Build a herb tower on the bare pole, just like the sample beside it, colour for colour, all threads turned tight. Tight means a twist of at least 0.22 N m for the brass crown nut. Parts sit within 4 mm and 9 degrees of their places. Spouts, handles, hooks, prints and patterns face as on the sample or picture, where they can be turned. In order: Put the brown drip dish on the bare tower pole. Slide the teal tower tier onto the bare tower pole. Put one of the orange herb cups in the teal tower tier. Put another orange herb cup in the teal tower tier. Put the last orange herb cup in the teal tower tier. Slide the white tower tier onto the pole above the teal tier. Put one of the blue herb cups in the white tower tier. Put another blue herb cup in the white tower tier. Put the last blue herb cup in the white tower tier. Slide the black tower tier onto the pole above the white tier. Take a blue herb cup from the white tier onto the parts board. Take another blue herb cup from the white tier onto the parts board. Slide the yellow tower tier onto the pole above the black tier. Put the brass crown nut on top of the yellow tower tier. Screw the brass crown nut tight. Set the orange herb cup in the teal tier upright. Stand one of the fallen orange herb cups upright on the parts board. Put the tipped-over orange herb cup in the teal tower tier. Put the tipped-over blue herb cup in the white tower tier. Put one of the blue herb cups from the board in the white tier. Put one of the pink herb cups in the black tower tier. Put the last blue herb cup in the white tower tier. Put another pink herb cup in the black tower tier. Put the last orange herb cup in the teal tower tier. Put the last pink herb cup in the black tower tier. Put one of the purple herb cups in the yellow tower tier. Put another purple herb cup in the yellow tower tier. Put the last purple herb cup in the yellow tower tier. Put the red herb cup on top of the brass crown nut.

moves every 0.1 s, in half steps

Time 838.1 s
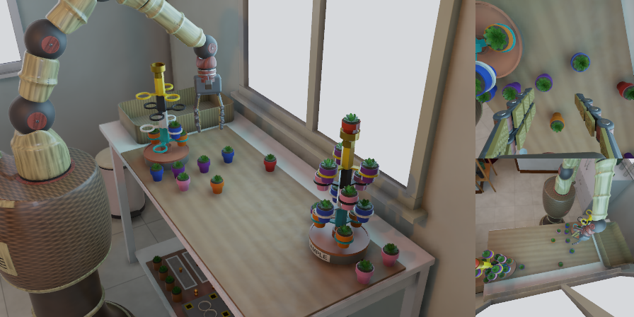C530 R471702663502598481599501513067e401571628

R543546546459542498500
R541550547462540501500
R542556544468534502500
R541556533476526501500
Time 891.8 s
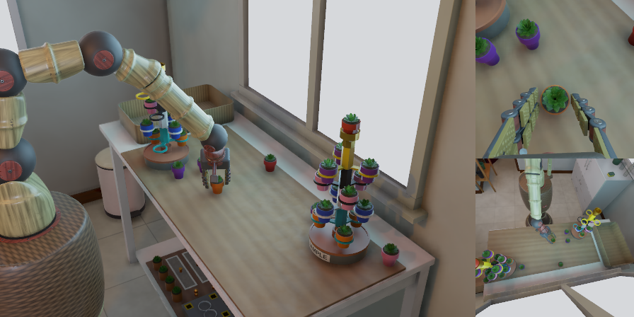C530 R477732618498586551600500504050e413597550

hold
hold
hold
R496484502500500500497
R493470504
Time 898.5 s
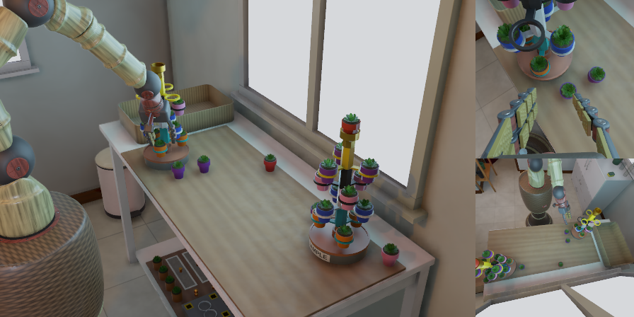C530 R433698632502589545600501494060e378566548

R576446396482508500500
R575444394480508501500
R574444392480508501500
R574446392481508503500
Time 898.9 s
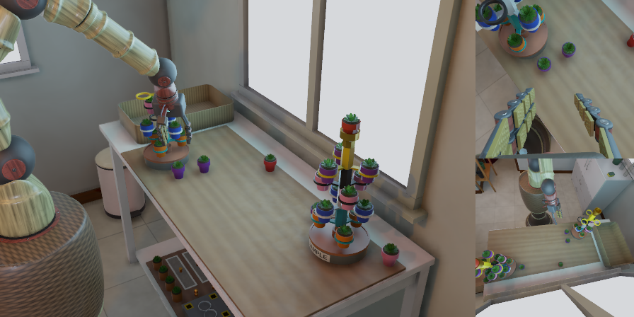C530 R448687611503594535599501489064e377559540

R568454402485506501500
R558464414487504500500
R542478437
R526488458494502501500
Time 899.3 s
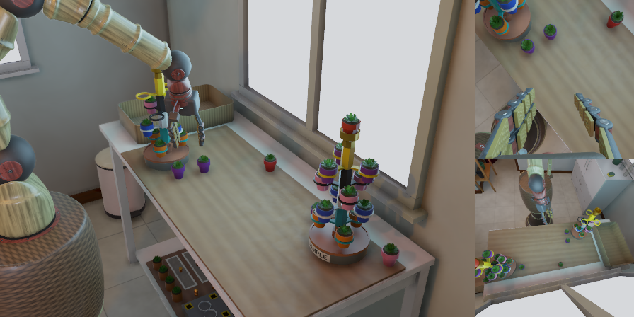C530 R459681596503596529599500487065e379557536

R510494479
R503496492
hold
hold
hold
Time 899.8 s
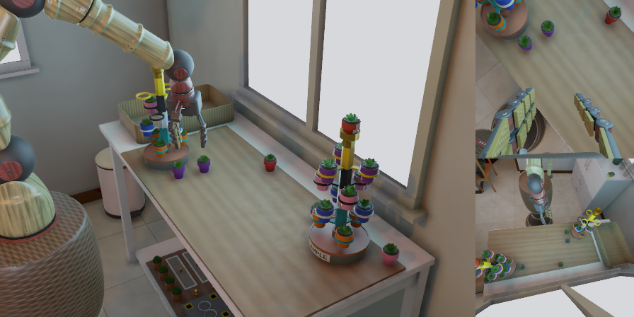C530 R460681594503596527599501487065e379557536

R497498499
hold
R496498500
hold
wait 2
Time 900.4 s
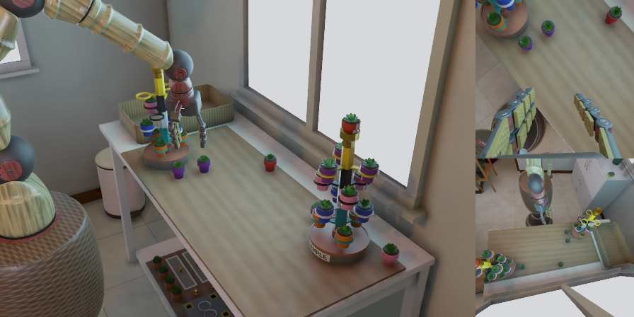C530 R459681595503596527599501487065e379557536

B500497500
B500488500
B499476500
B499463500
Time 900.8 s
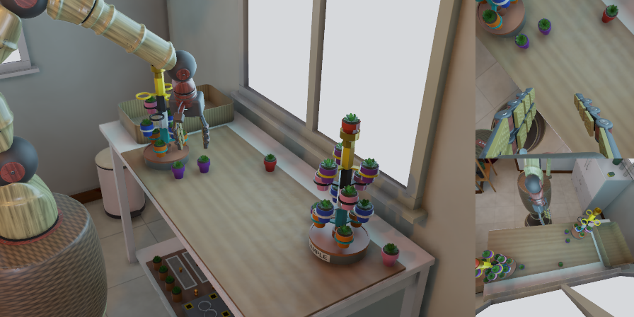C530 R463681591504596527599500487065e383557533

B498452500
R504498494 B498444500
B498441500
B498440500
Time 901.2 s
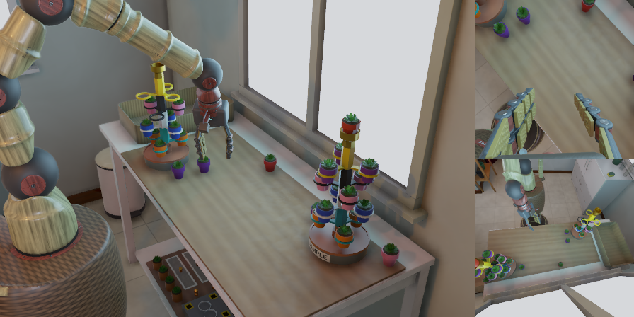C530 R482681576503596527599501486065e399557519

B498443499
B498449499
B499458500
B499470500
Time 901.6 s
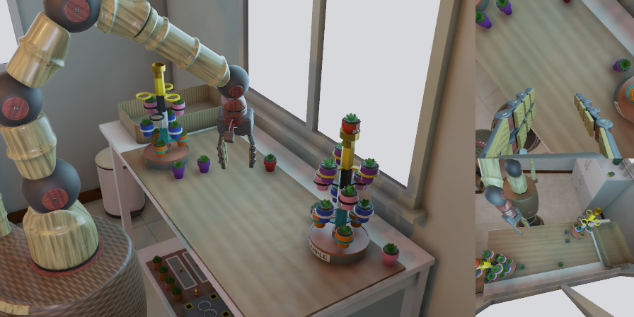C530 R497681563503596527599501486065e415557506

B500483500
hold
hold
hold
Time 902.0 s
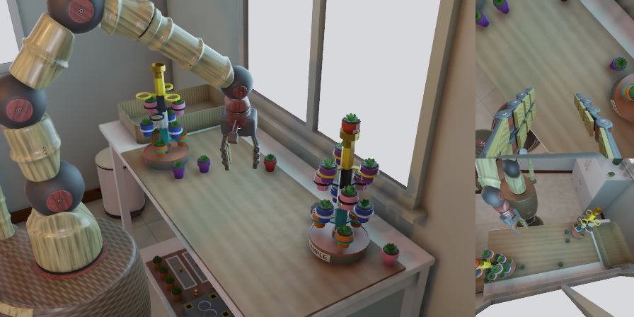C530 R498681563503596527599500487065e418557503

hold
hold
R499502498
R497514499e504518503
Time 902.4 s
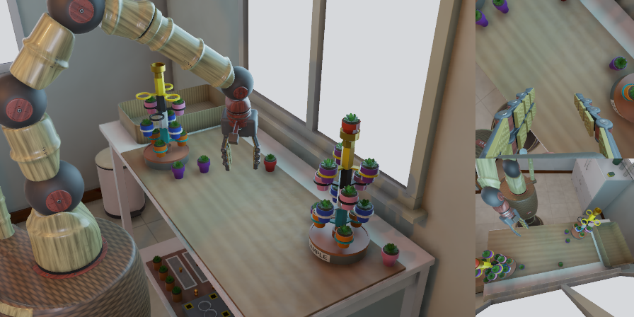C530 R499681562503596527599501486065e419557504

R496532500e504536503
R497548499e506548504
R497550499e509548505
R499546498e506546504
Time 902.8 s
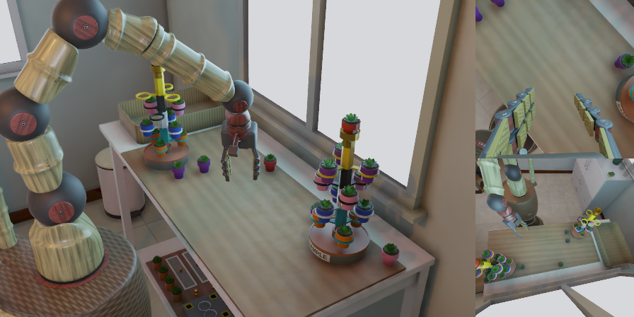C530 R499691562503596527599501486065e420565504

R497538499e503544501
R497524499e497540499
R497508499e498524501
hold
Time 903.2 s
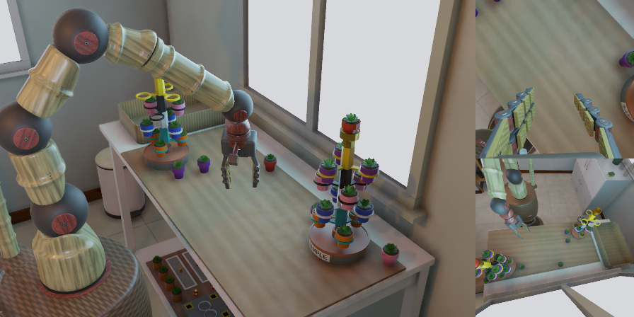C530 R499696562503596527599501486065e419573503

hold
hold
hold
R505498488
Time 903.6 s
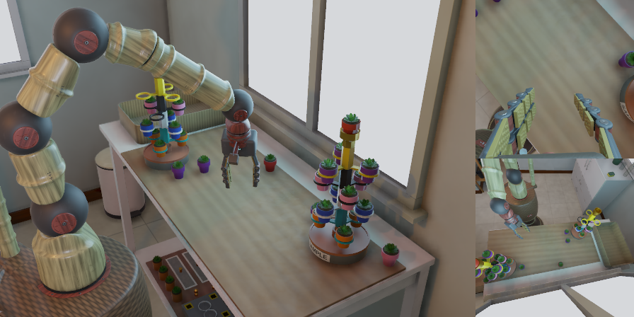C530 R499696562503596527599501486065e419573504

R515496477502500499500
R533494455504500498500
R548492434504500500500
R562492414506502499500
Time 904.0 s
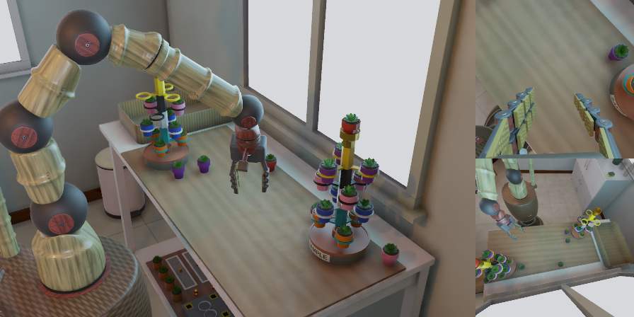C530 R507695552503595530599501487065e421573501

R572494402506502499500
R579494399505502497500
R586494402505502497500
R588498408505502497500
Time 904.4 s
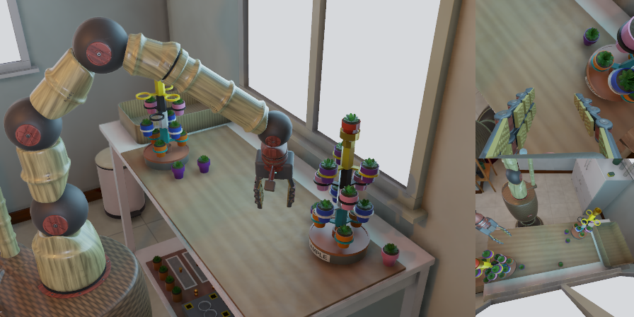C530 R524694532504594535599501485065e430576496

R593502412504500498500
R598506418504500498500
R604508426
R607512432503502496500
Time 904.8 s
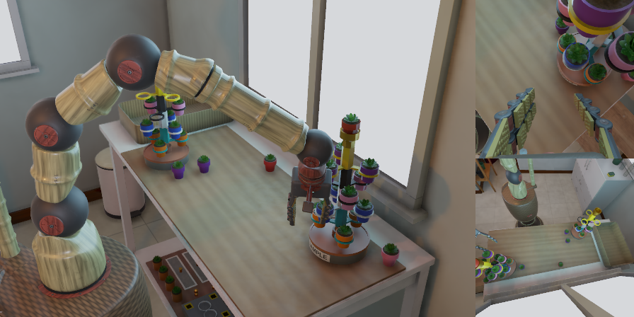C530 R545696516504593537599501486065e447582491

R609514440503502496500
R612514447503502496500
R617514456504502498500
R620514472505502497500
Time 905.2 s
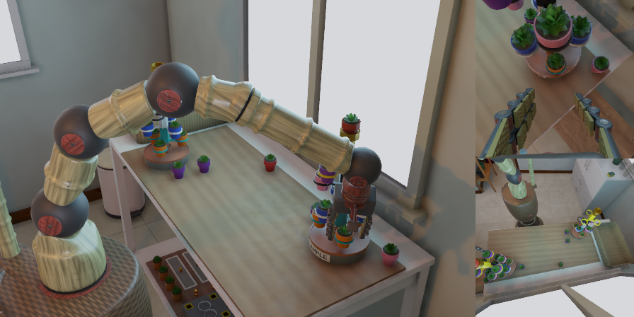C530 R565699507505592540599501485065e466595485

R623512491505502496500
R615510521505502496500
R603510547506502495500
R587532569507502496500
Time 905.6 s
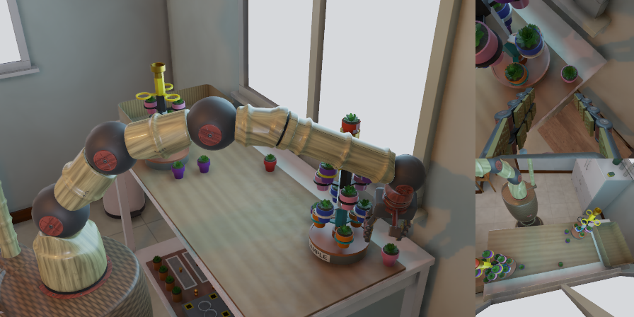C530 R592703510506590543599501484065e484613484

R573552576507502496500
R552568570
R537566557503502496500
R518550540503502496500
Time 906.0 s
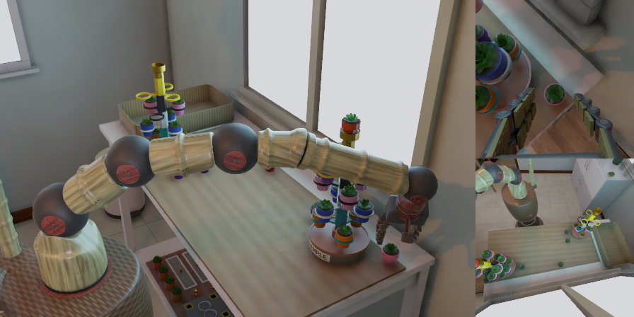C530 R602717523506589546599501484065e494630489

R507530528
hold
R497500508
hold
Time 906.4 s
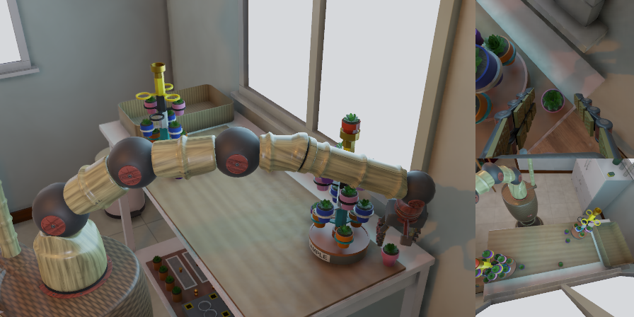C530 R603720525507588546599500483065e496633491

hold
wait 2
R496494500
R494494501
hold
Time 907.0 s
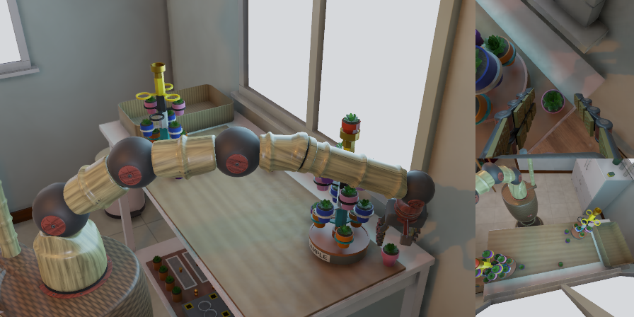C530 R603720525507588546599500483065e496633491

hold
hold
R495506498
R493518499
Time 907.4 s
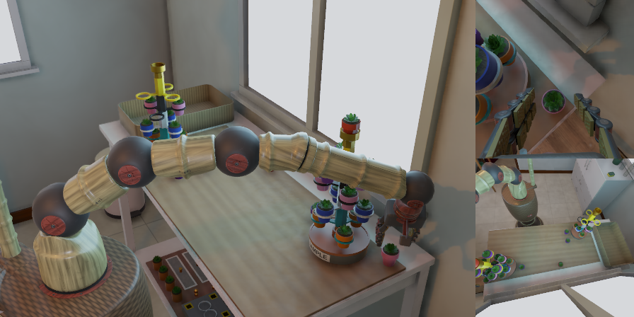C530 R603721525507588546599500483065e495633491

R491536500499502498500
R492546502501502497495
R492542502
R495528503
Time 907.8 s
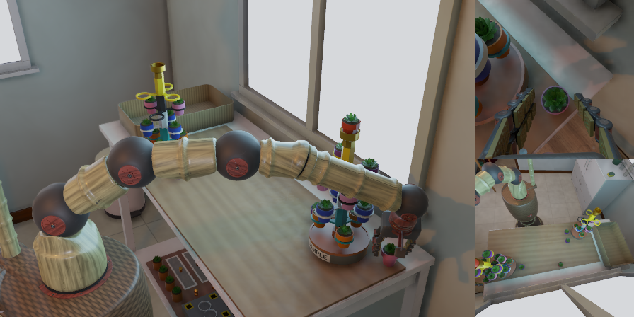C530 R602730526508588547598500483065e496636491

R496512502
hold
hold
hold
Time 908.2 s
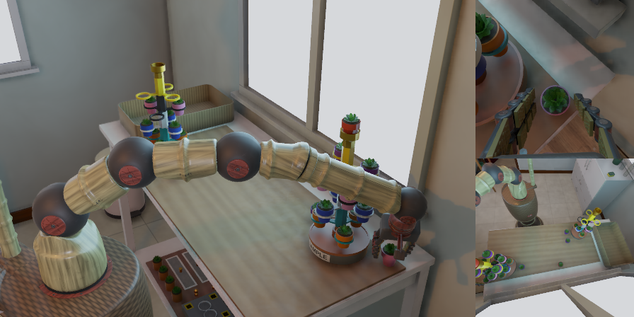C530 R602731526509588547598500483061e496636491

hold
R497496499500500500485
hold
hold
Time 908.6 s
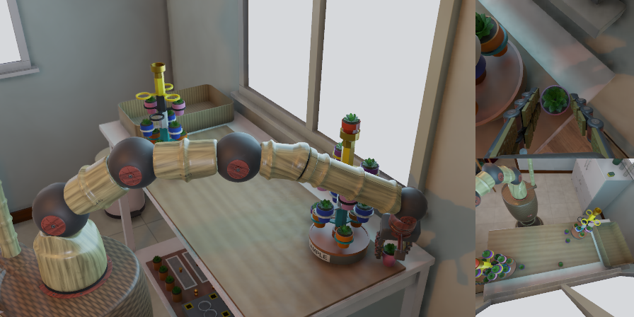C530 R602731526509588547598500483047e496637491

hold
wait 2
R496486491500500500497
R497474479498500501500
R493454459497498499500
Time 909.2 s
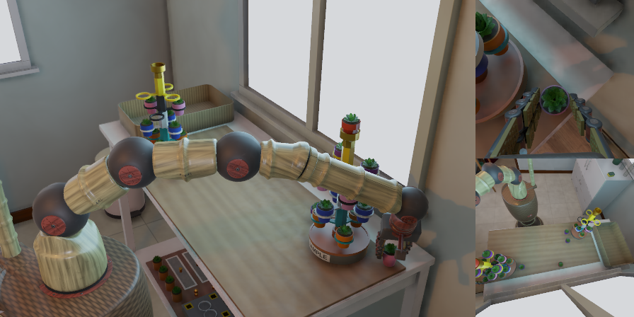C530 R602730524508588546598500482047e496636490

R483438442496498500500
R458424429496498500500
R437420431494498501500
R408430445492498502500
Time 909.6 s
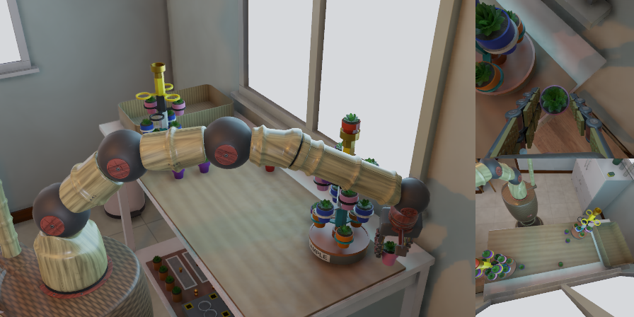C530 R595717511508590543599499484047e489622485

R391446464492498502500
R376466483493498504500
R370478495493498504500
R367488505493498504500
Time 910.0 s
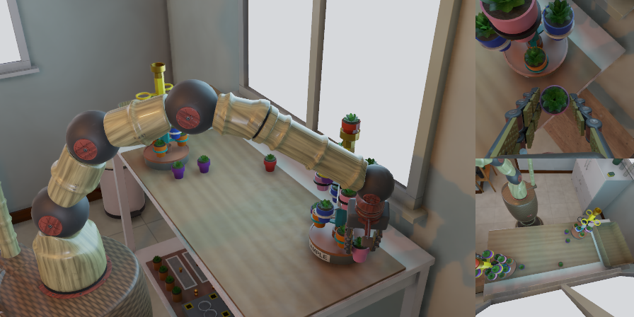C530 R572709506507592539599499485047e472601485

R366492517495498503500
R367494530495496503500
R371494541495496503500
R378494556495498504500
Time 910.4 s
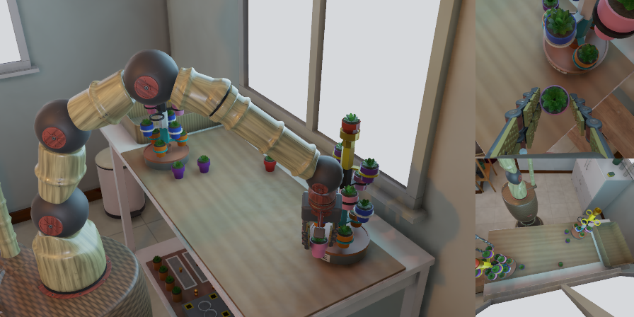C530 R549708510507593536599498486047e453588488

R383492566495498504500
R389492579
R396490587
R404490594498500501500
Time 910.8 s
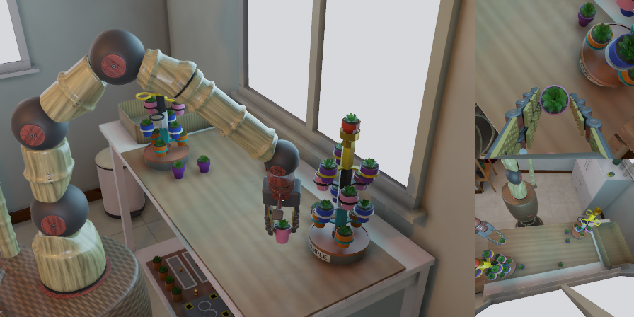C530 R524707526506594533599499487047e436580494

R411488600
R419488607499500503500
R425488610
R431488614
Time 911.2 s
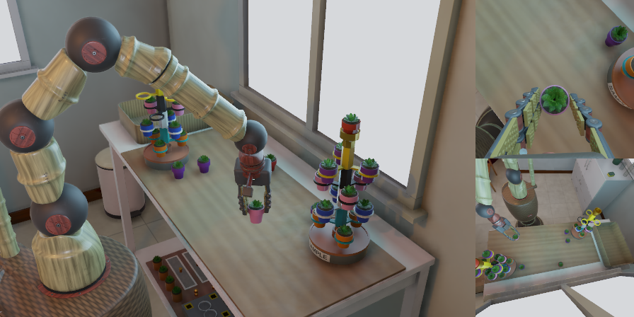C530 R507706547505595532599499486047e425576500

R435486617
R436486619
R437484618
R435482617503498501500
